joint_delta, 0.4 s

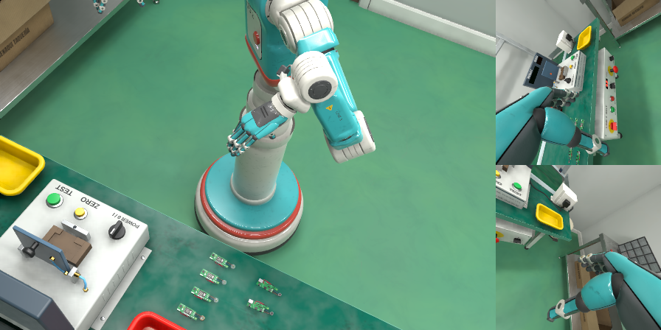R joints 118 19 -79 102 -105 98 -100, 369 6 981, 0 0 -100, 100 0 0, 63, tips 10 -8 81, 14 69 82, 3 70 83, -8 70 80, -19 69 68. L joints -11 53 73 137 83 -111 11, 215 319 914, 0 0 -100, -100 0 0, 63, tips 10 8 81, 14 -69 82, 3 -70 83, -8 -70 80, -19 -69 68. Torso joints 242. Camera 452 748 1535, -28 -50 -82, -93 34 11

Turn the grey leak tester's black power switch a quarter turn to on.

R499499499500499499501500 L482495481497467537512489t500488501i500512501m500512500r500512500l500509504
